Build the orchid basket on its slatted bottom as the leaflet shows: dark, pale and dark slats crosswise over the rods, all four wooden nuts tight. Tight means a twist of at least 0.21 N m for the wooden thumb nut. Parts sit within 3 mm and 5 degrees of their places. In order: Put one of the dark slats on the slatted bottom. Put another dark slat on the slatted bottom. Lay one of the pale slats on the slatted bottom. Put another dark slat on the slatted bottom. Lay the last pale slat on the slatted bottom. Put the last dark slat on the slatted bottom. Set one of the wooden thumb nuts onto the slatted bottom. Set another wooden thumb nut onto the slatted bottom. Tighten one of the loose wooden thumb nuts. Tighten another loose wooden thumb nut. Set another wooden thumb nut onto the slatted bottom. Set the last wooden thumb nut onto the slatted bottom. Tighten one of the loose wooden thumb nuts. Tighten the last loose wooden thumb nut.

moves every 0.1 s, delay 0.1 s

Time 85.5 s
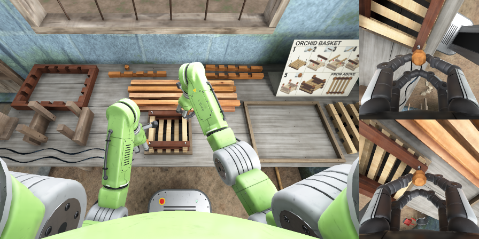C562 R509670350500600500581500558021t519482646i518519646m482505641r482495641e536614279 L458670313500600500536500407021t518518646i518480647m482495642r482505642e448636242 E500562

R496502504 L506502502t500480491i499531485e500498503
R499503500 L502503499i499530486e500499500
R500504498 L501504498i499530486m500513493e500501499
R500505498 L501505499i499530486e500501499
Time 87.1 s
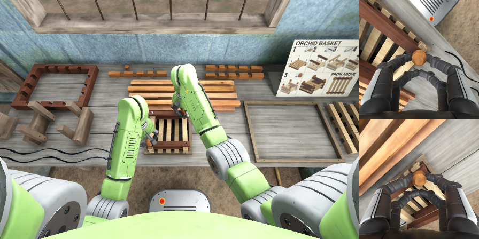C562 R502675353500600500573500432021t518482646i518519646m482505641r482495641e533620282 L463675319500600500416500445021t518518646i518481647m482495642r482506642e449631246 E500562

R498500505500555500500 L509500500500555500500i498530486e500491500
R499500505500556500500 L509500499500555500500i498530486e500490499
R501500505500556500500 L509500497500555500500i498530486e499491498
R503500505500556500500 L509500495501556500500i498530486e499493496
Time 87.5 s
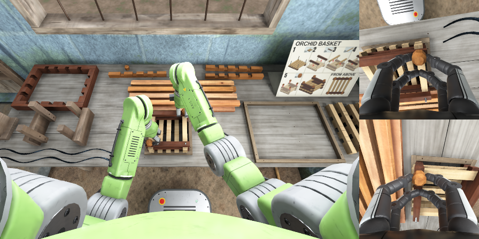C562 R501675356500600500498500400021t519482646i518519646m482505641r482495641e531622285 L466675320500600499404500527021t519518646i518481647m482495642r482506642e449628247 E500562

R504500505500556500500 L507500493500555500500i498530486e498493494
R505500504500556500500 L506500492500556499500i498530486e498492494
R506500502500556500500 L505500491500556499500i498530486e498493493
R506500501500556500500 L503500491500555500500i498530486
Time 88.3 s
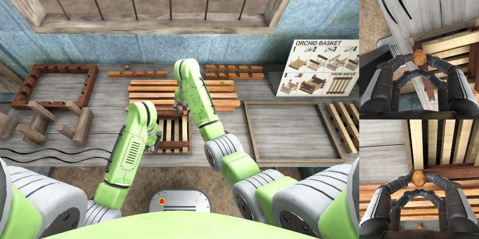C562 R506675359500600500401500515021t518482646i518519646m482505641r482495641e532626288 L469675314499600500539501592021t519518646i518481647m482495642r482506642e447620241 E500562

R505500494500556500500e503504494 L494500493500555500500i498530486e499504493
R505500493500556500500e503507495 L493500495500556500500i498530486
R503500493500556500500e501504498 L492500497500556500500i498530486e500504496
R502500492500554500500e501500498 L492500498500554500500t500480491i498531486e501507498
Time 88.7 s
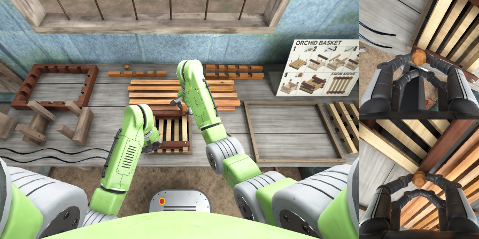C562 R508674357500600500446500584021t518482646i518519646m482505641r482495641e533628286 L467674311500600500595500532021t519518646i518480647m482495642r482506642e446619237 E500562

R501500493500546500500e501499497 L493500499500546500500i498530486e501502499
R500500494500535500500 L495500500500535500500i498530486
R500500496501520500500 L498500500500520500500i498530486
Li498530486
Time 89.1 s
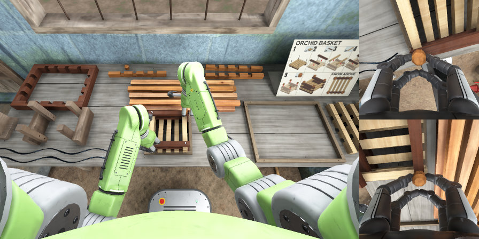C562 R509675355500600500515500599021t518482646i518519646m482505641r482495641e534629284 L463675311500600500592500461021t519518646i518480647m482495642r482506642e446620236 E500562

Li498530486
Li498530486
Rt500518492i500474489m500487493r500513493 Lt500485494i498524491m500510495r500490495
R500500499500498500500t500506498i500491497m500495498r500505498 L501500499500498500500t500495499i499508498m500504499r500496499
R500500500500496500500t500499500i500501500m500501500r500499500 L501500499500496500500t500501500i500499500m500499500r500501500
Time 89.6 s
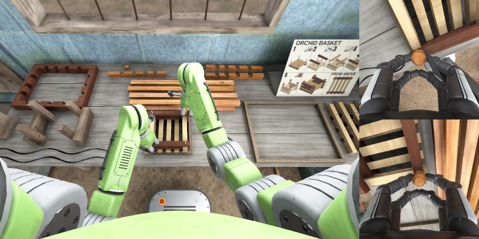C562 R509675355500600500518500598021t518482646i518519646m482505642r482495641e534629284 L463675311500600500591500458022t519518646i518480647m482495642r482506642e446620236 E500562

R500500500500496500500t500499500m500501500r500499500 L501500499500495500500t500501500m500499500r500501500
R500500500500494500500t500498500i500501500m500501500r500499500 L501501499500493500500t500502500i500499500m500499500r500502500
R501499501500487500500t500498500i500501500m500502500r500498500 L502500499500487500500t500502500i500499500m500498500r500502500
R501499502500477500500t500494500i500505500m500508501r500492501 L504499498500477500500t500505500i500495500m500492501r500508501
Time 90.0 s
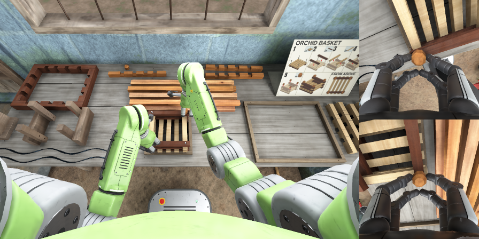C562 R508675355500600500511500599026t518480646i518522647m482507642r482493642e534629284 L464675311500600500594500465026t519520647i518478647m482493643r482508643e446620236 E500562

R500499504500463500500t500493500i500507500m500514503r500486503 L507499499500463500500t500507499i500493499m500485502r500514502
R498499505500452500500t500496500i500505500m500514503r500486504 L508499500500452500500t500505500i500496499m500485503r500514503
R497499506500447500500i500501500m500511503r500489503 L509499501500447500500t500502500i500499499m500489502r500511502
R496499505500445500500r500493502 L508499503500445500500i500501500r500506502
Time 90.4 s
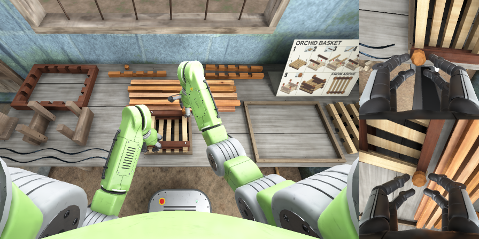C562 R508675357500600500459500591039t518473646i518528647m482519645r482481645e534627286 L466675311500600500599500517038t519527646i518472647m482480645r482520645e446623238 E500562

R495498504500445500500m500504501 L507499505500445500500m500497501
R494499502500445500500i500499500 L505499506500445500500m500498501r500502501
R494499501500445501500 L504499506500445500500
R493499500500445501500r500499500 L503499507500445500500
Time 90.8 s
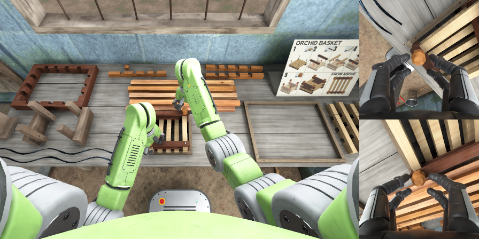C562 R506674359500600500405500531038t518473646i518527647m482526646r482474647e532623288 L469674313500600500553500584038t519527647i518473646m482474646r482526647e447627241 E500562

R493498498501445500500 L501499507500445500500
R493498497501445500500 L499499507500446500500
R494499495500445500500 L498499507500446500500
R495499494500446500500 L496499506500446500500
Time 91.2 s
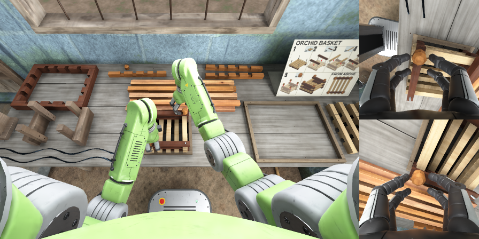C562 R503674359500600500414500450038t518473646i518527647m482526646r482473647e531621288 L469674317500600500473500596038t519527647i518473647m482474647r482526647e448631245 E500562

R496499493500446500500e500493495 L495499505500445501500
R497499492500445500500e500493494 L494499504500445501500
R499499491500446500500e501494493 L493499503500446500500e501503503
R501499491500446500500e502495493 L492499501500446500500
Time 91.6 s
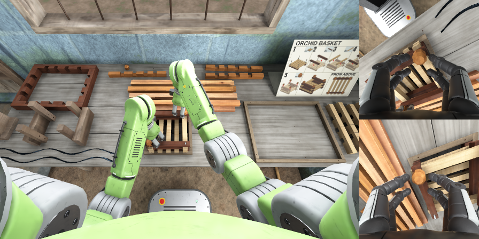C562 R501674356500600500479500402038t518473646i518527647m482526646r482473647e531619286 L467674320500600500411500545038t519527647i518473647m482474647r482526647e449635248 E500562

R502499491500445500500e503494493 L492499499500445500500
R503499492500445501500 L492500497500445500500
R505498493500446501500 L493499496500446500500
R507499494500446500500 L494499494500446501500
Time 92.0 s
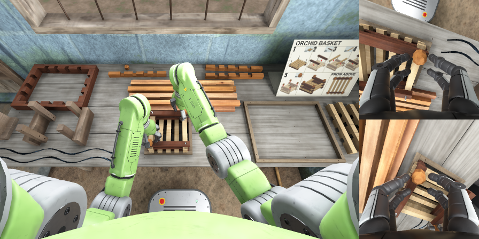C562 R501674353500600500558500419038t518473646i518527647m482526646r482473647e532616282 L464674320500600500407500463038t519527647i518473647m482474647r482526647e449637248 E500562

R507500495500445500500 L495499493500446501500
R508499497501445500500 L496499492500446500500
R509499498500445500500 L498499491500446500500
R508499500500447500500 L499499491500447500500
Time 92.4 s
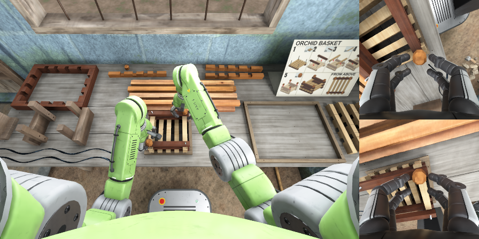C562 R504674351500600500599500489038t518473646i518527647m482526646r482473647e534614280 L461674317500600500464500407038t519527647i518473647m482474647r482526647e449639246 E500562

R507499500500455500500 L500500492500455500500
R505499501500465500500 L501500494500465500500
R503499501500480500500 L502499496500480500500
L501499498
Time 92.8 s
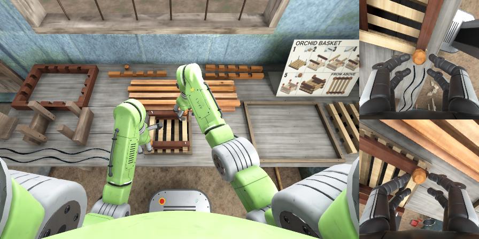C562 R507674352500600500584500554038t518473646i518527647m482526646r482473647e535611280 L461674314500600500531500405038t519527647i518473647m482474647r482526647e448639244 E500562

L500500499
hold
Rt500502500i500497500m500498500r500503500 Lt500497500i500503500m500503500r500497500
Rt500505500i500495500m500495500r500505500 Lt500495500i500505500m500505500r500495500
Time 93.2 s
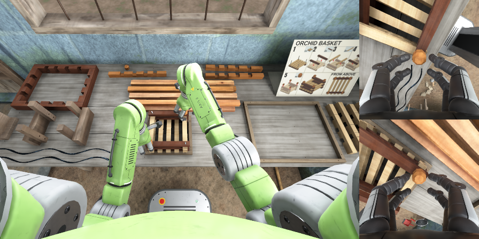C562 R507674352500600500581500559038t518473646i518527647m482526646r482473647e535611280 L461674314500600500537500407038t519527647i518473647m482474647r482526647e448639243 E500562

Ri500495500r500505500 Lt500495500i500505500m500505500r500495500
Rt500505500i500495500m500495500r500505500 Lt500495500i500505500m500505500r500495500
Rt500505500i500495500m500495500r500505500 Lt500495500i500505500m500505500r500495500
Rt500504499i500493498m500494498r500506498 Lt500495499i500507498m500507498r500493498
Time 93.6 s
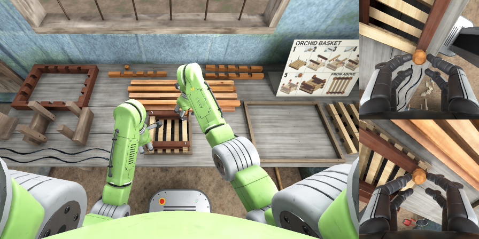C562 R507674352500600500581500559028t518479647i518522647m482521646r482479647e535611280 L461674314500600500536500407027t519521647i518478647m482480647r482520647e448639243 E500562

Rt500513494i500479491m500481492r500519492 Lt500486494i500521492m500519492r500481492
Rt500522490i500467484m500472486r500529485 Lt500479490i500531485m500527486r500473486
R500499499500502500500t500520491i500470486m500480490r500521489 L500499500500502500500t500482492i500526488m500517491r500482491
R498499498500513500500i500471488m500488495r500512495 L500499501500513500500t500485494i500522491m500507497r500493497
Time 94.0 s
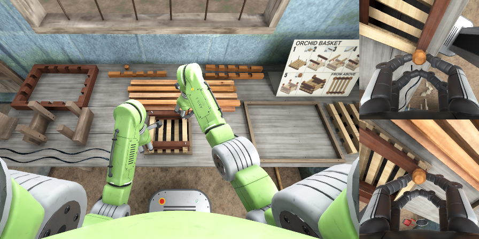C562 R507674352500600499581500558024t518480646i518520646m482506641r482495641e535611280 L461674314500600500536500407024t519519646i518480646m482495641r482505641e448639243 E500562

R496499497501526500500t500518493i500473489m500490496r500510496 L500499503500526500500t500487495i500520492m500505498r500495498
R494499497501540500500t500517494i500475490m500491497r500509497 L500499505500540500500t499488496i500519493m500503499r500497499
R493499497500550500500t500516495i500476491m500493497r500508497 L501499507501550500500t499489496i500517493m500503499r500497499
R492499499500554500500t500514495i500477491m500494497r500506497 L503499507501554500500i500516494m500502499r500498499
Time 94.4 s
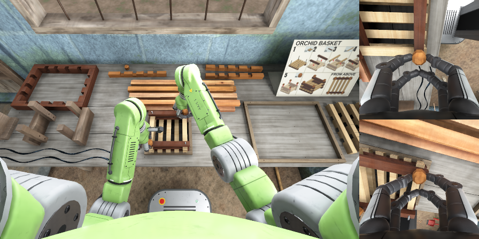C562 R505674351500600500599500515024t518481646i518521646m482506642r482494642e534613279 L461674316500600500490500401024t518520646i518480646m482494641r482506642e448638245 E500562

R492499501500555500500t500513495i500480492m500496498r500504498 L504499507500555500500t500490496m500501500r500499500
R493499502500555500500t501511496i500483494m500499499r500502499 L505499506500555500500i500515495
R493500504500555500500t501509497i500484495m500500501r500500501 L507499505500555500500i500514495
R494499505501555500500i500486495m500501500r500499500 L508499503500555500500t500488496i500515495m500502499r500498499
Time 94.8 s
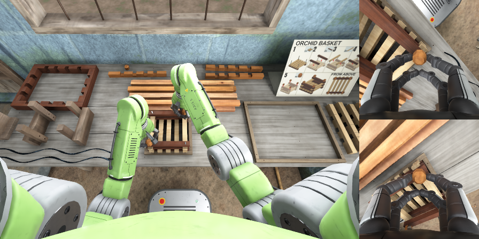C562 R502674352500600500578500437025t518480646i518521647m482507642r482494642e533616281 L462674319499600500419499441024t518521646i518480646m482493642r482507642e449635247 E500562

R496499506501555500500t500508497m500501500r500499500 L508499502500555499500m500503499r500497499
R498500507500555501500i500487496m500501500r500499500 L509499500500554499500i500516494m500503498r500496498
R499500507500555501500m500501501r500498501 L509499498500555500500r500497498
R501499507500555500500t500509497i500486495m500499500r500501500 L509499496500555500500m500503499
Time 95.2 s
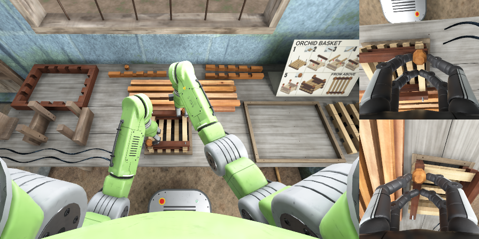C562 R500674355500600500505500400025t519480646i518521647m482508642r482492643e531619284 L466674320500600500402500520024t519521646i518480646m482493642r482506642e449632248 E500562

R503499507500555500500t500510497i500485495m500498499r500502499 L508499495500555499500i500515494r500498499
R504500506500556500500 L507499494500555499500
R506499505500556500500 L506499492501555500500
R507499504500555500500i500486496 L504499491501555500500
